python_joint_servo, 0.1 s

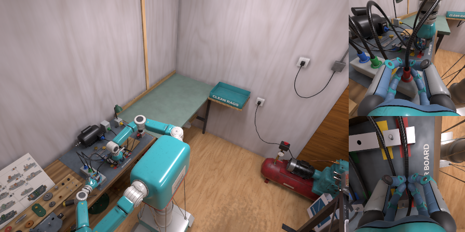R joints 96 16 -83 84 95 -92 -39, 401 12 877, -3 -19 -98, -58 81 -14, 8, tips 0 -11 122, 11 0 122, 0 11 122, -11 0 121. L joints 14 74 -21 120 -43 35 -113, 413 225 951, 32 -91 -24, -59 -40 70, 14, tips 0 10 122, 10 0 122, 0 -17 124, -17 0 123. Torso joints 385. Base. Camera -421 681 2226, 35 -67 -65, -87 -49 4
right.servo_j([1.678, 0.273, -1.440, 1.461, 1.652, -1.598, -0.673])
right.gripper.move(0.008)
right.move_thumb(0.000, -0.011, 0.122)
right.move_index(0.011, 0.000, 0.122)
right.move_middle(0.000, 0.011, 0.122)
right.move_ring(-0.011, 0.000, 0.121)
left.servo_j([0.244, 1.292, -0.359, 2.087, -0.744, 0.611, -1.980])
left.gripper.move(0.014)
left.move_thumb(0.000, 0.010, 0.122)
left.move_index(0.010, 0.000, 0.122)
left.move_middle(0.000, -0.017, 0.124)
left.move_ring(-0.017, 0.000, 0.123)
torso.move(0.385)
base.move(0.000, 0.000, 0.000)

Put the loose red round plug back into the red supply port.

right.servo_j([1.677, 0.271, -1.441, 1.456, 1.652, -1.599, -0.675])
right.gripper.move(0.000)
right.move_thumb(0.000, -0.002, 0.117)
right.move_index(0.000, 0.000, 0.115)
right.move_middle(0.000, -0.003, 0.115)
right.move_ring(0.001, 0.000, 0.115)
left.servo_j([0.240, 1.278, -0.369, 2.076, -0.753, 0.612, -1.991])
left.gripper.move(0.000)
left.move_thumb(0.000, -0.013, 0.106)
left.move_index(-0.020, 0.000, 0.097)
left.move_middle(0.000, 0.019, 0.097)
left.move_ring(0.018, 0.000, 0.098)
